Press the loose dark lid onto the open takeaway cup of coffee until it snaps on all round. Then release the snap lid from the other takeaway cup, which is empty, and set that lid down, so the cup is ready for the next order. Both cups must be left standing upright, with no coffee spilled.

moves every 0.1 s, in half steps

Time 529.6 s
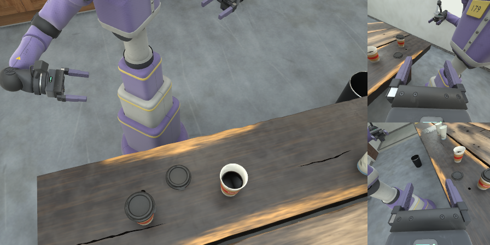C558 R429661382595529509506514401068e392650433 L519655455427507432432493573068e511649524

R499500502 L499500502500500500495
R513506492497492501500 L503504492506496496500
R538518477492480504495 L506512477515490486489
R556526467488472504500e507506432 L510516465521484482500
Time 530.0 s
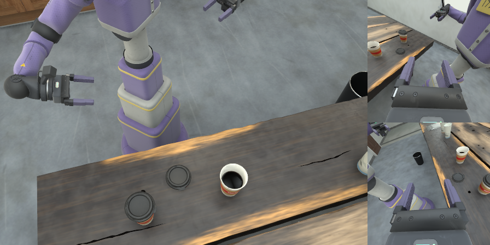C558 R435664379593531518515510402063e393651428 L520657451431517430428492569057e512649523

R562530462485468505497 L513516464524482481495
R559530464485468507500e517496417 L512518466526484481500
R552526467483468507500e515486421 L513518469526484481496
R546524472480468508500 L512518470524484481500
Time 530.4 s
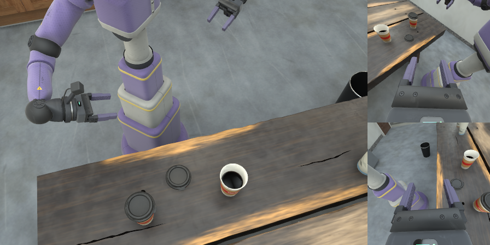C558 R446670371586537535537502407060e396650410 L522661444441536428420490560048e515647522

R540522476478470507497 L512516470524482479500
R536518477476472507500 L513516469524482479500
R535518478476472507500 L513516469524484481495
R535520478476472508500 L514516471524484481500
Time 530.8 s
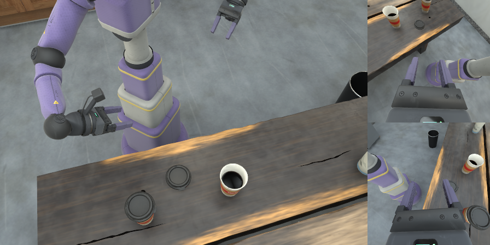C558 R456676365573549547559489420057e402648397 L526665436459560431412493546043e519645518

R536520477476472507497 L514516471522484480500
R533518478476472507500 L514514471522484480500
R531516479474474508500 L514514473523484483500
R529516478471476509500 L509510482515488486500
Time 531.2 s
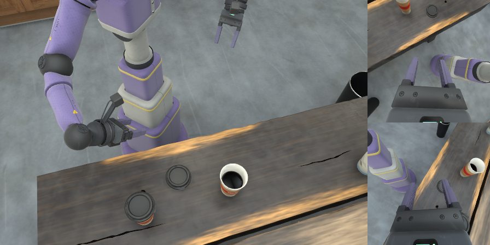C558 R463680360561560551574480435054e411645387 L529669429474574438407498536043e522644511

R526516480471478509497 L504502495506494494497
R526514481472478507500
R527514482472478507500
R528516480470478508500
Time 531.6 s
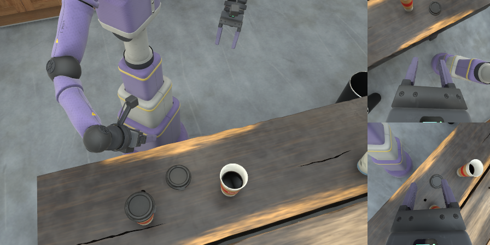C558 R470684355546576546586473457051e418643382 L530669428478577440406499534040e523644510

R526516480470478508497
R526514480472480507500
R526514480472480507500
R527512478470480508500
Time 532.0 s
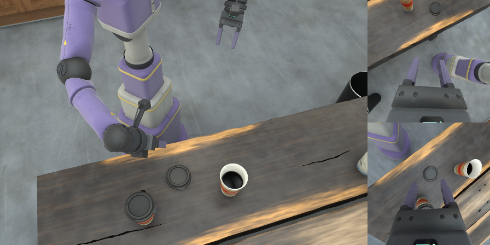C558 R476688349535587535593472478048e426641379 L530669428478577440406499534040e523644510

R526512480469480510500
R526512480469482510500
R524512479469484510496
R524512479467486510500
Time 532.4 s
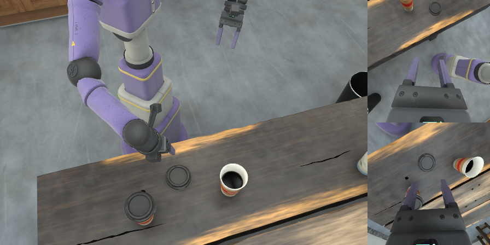C558 R482691343524596517597476498048e433641378 L530669428478577440406499534040e523644510

R524512479467486510495
R524512479466486511500
R524510479466486511500
R524510479467486510500
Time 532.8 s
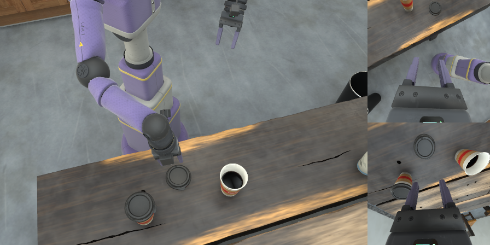C558 R488695338515599494598486513043e438641378 L530669428478577440406499534040e523644510

R524510479467486510500
R526510480466486511500
R524508479468486512497
R517504487476490507500
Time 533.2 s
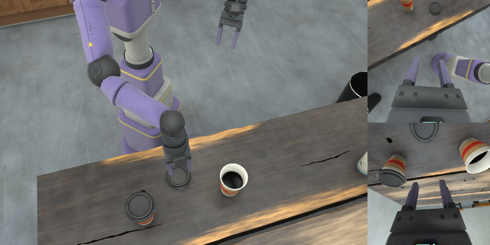C558 R493697333509596475597498525043e445641379 L530669428478577440406499534040e523644510

R507500498
hold
L497500503
hold
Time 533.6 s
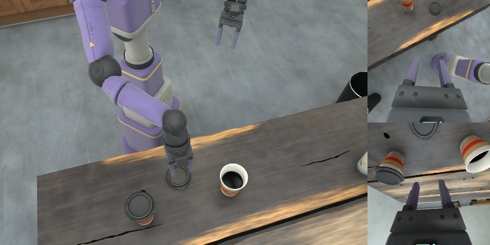C558 R494697332509595470596500527040e445642379 L529669428478577440406499534040e522644510

hold
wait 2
L499498504
R495496507e507506505 L498496506
R495496509 L497496508
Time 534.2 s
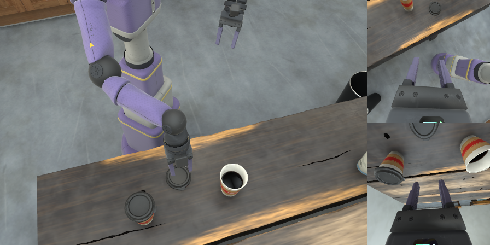C558 R494697332509595470596499527040e445642380 L529669428478577440406499534040e522644510

L496498505
hold
hold
hold
R499502504 L499504504
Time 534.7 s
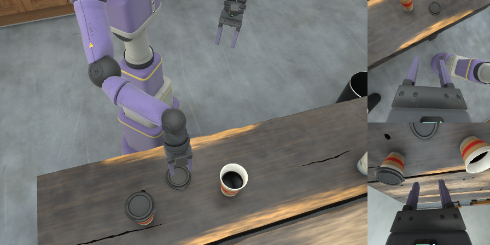C558 R494697333509595471596499527040e445643380 L529669429478577440406499534040e522644510

R499512504e505504491 L499514504e498522493
R499526504e503512486 L499528504e497540490
R497538503499500502500e504522489 L499540502e496548492
R497548503e509528493 L499550502e494550492
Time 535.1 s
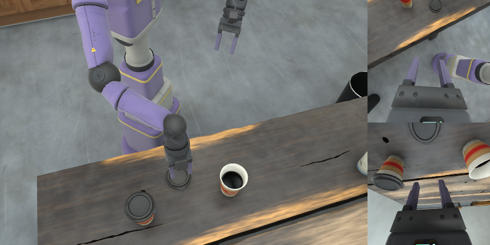C558 R494705333508595470596500527040e444645378 L529677429478577440406499534040e522651509

R499544504e508532494 L499546504e496550492
R499540504e506534496 L499542504e498548493
R499538504e506536496 L499540504e500546494
R499538504e506536496 L499538504e500546494
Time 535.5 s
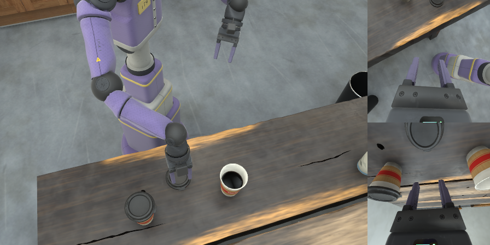C558 R494715333508595470596500527040e444653376 L529687429478577440406499534040e521662509

R498538506e504536495 L499538504e500546494
R497538503e506536496 L499540504e500546494
R499540504e508536496 L497542503e500546494
R499538504e506536496 L497540501e501546492
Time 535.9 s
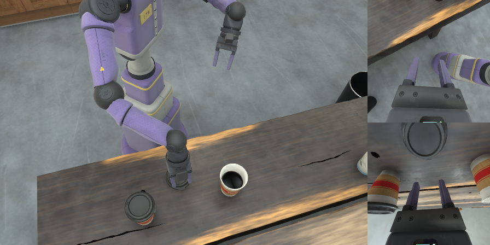C558 R494724333508595470596500527040e444661375 L529696429478577440406499534040e520672509

R499536504e506538496 L499538502e501548492
R499536504e504536495 L499536504e501548492
R499530504e501534492 L499530504e503546492
R499514504e500520494 L499518502e503532491
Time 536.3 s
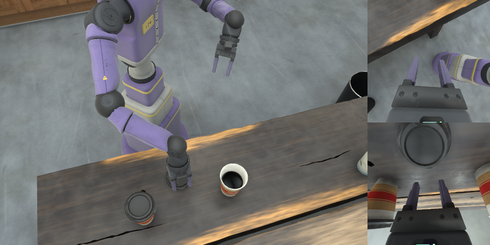C558 R494731333508595470596500527040e443668373 L529703429478577440406499534040e520683508

Le501514492
hold
hold
L499500504
hold
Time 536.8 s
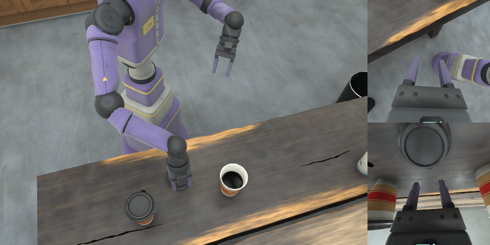C558 R494731333508595470596500527040e443669373 L529703429478577440406499534040e520685507

R499506502
R500528500
R500542500
R499538502
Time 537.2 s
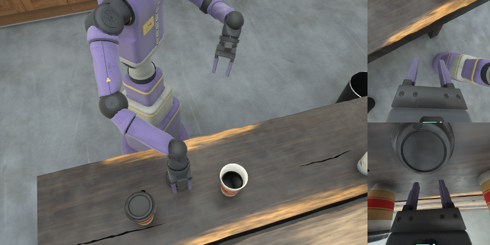C558 R494736332508595470596500527040e446671374 L529703429478577440406499534040e520685507

R499526504
R498514506
R498506506
R499502504
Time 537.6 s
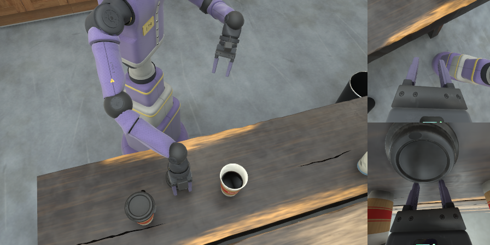C558 R494742332508595470596500527040e448673376 L529703429478577440406499534040e520685507

hold
hold
R499496504500500500460
hold
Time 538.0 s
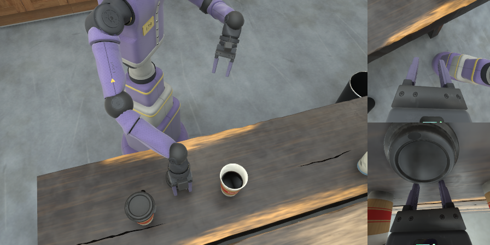C558 R495742332508595470596500527040e448673376 L529704429478577440406499534040e520685507

hold
hold
hold
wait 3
R497488509498508499500
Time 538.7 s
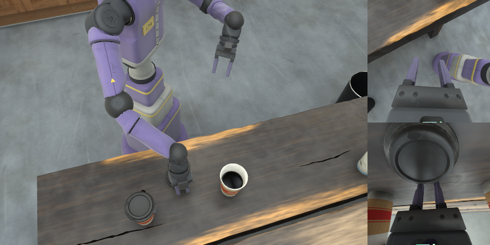C558 R495742332508595471596500527021e448673376 L529704429478577440406499534040e520685507

R497480514498518499500
R496484518501526498500
R495492520500532500500
R496498522500536500500
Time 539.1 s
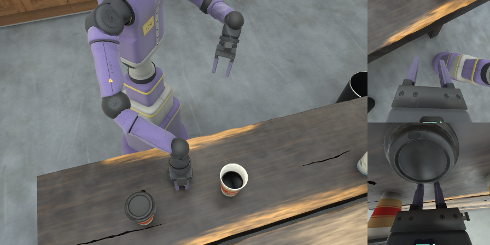C558 R494739335504595469599500511021e447673375 L529704429478577440406499534040e520685507

R496498522500536500500
R495498521500536500500
R496498522500536500500
R496498522500536500500
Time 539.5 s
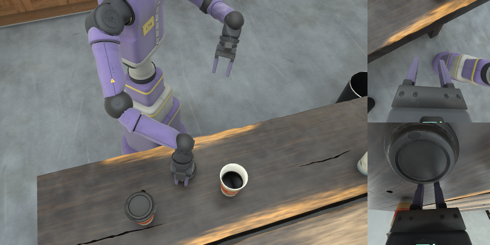C558 R493739339494595469598500480021e448674376 L529704429478577440406499534040e520685507

R496498522500534500500
R496498524500534500500
R496498524500536500500
R494498523500536500500
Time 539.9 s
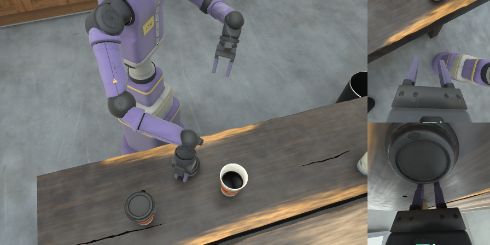C558 R493739343487595472591500458021e450675377 L529704429478577440406499534040e520685507

R496498524500534500500
R496498522500534500500
R496498522500536500500
R496498524500536500500
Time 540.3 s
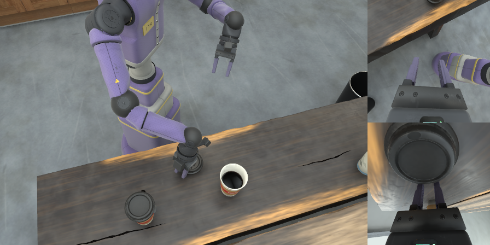C558 R493739347480595476576500435021e452676379 L529704429478577440406499534040e520685507

R496498524500536500500
R496498524500534500500
R496498524500534500500
R496498524500536500500
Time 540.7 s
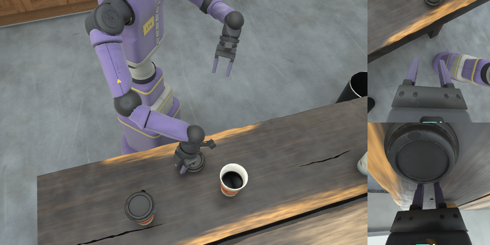C558 R492740352475595482556500417021e454677380 L529704429478577440406499534040e520685507

R496498524502536501500
R496500522502534501500
R498502518500532500500
R497508514498520499500
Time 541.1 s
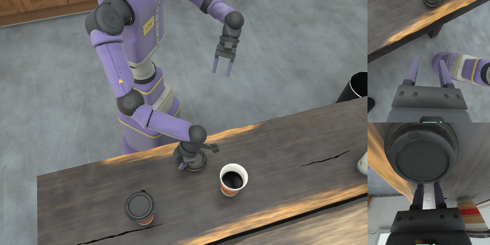C558 R492740357470595491529500404021e456678381 L529704429478577440406499534040e520685507

R497512509
R498506506500500500500
R499500504500500500520
hold
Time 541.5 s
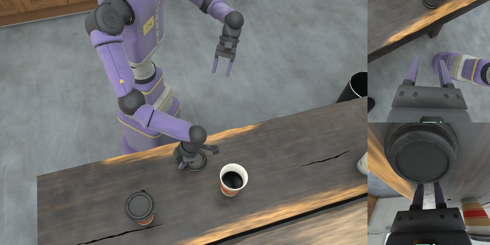C558 R492742358470595492526500403021e456679382 L529704429478577440406499534040e520685507

hold
R497498501
R497494501
R497480503501500496500
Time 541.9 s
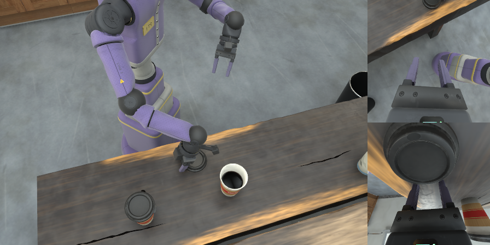C558 R492742358470595492526500404041e456679382 L529704429478577440406499534040e520685507

R497468503503500492500
R499476502504500482500
R501490503508500471500
R502496505510500465500e453506494
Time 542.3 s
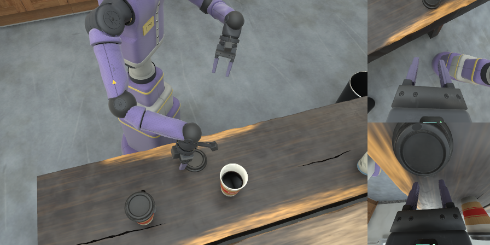C558 R492737358483598495526500404041e448677378 L529704429478577440406499534040e520685507

R502496505509500463500
R503496503509500463500
R505496504510500465500
R505498504510500465500
